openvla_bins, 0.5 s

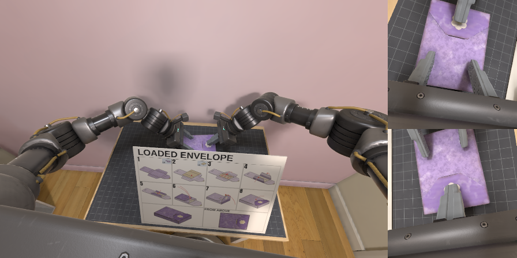R 71 59 749, -61 49 62, -3 -80 61, 0. L -14 63 749, 63 46 63, 3 80 -60, 56. Base. Camera 672, 0 -61 -80

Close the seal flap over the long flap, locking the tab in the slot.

122 130 130 128 128 128 1 128 128 128 128 128 128 130 128 128 128
